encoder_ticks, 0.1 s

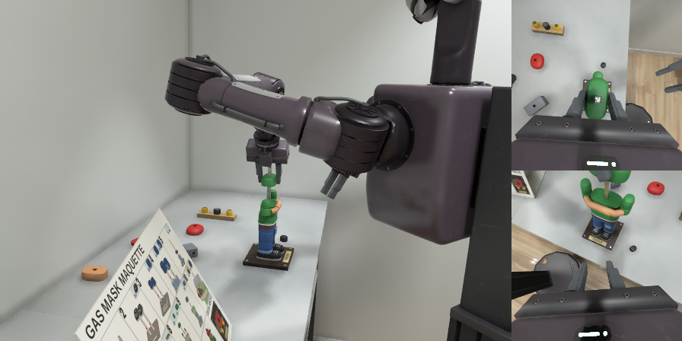R joints 105 55 -104 121 -54 10 -96, 448 -81 203, 13 48 -87, 97 -26 0, 35. L joints 110 43 -102 110 -62 3 -65, 526 77 245, 32 -32 -89, -70 -71 1, 41. Torso joints 714. Base. Camera -435 749 536, 82 -53 -22, -54 -84 3
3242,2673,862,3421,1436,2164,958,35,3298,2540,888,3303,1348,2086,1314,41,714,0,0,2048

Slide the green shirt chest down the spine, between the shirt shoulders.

3242,2673,861,3422,1436,2164,958,35,3274,2542,855,3309,1389,2052,1303,31,714,0,0,2048
